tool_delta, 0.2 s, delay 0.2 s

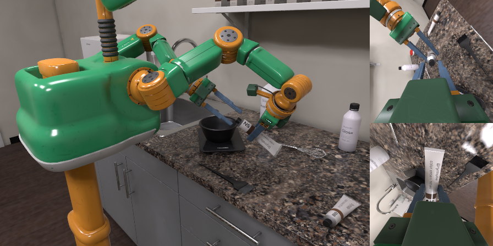R 194 350 775, -25 75 61, -57 40 -72, 34. L 134 303 798, 76 59 -27, -64 74 -19, 34. Camera 493, -2 37 93, 100 4 0

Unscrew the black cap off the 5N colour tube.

R501500499500500500497 L503500516499499515500
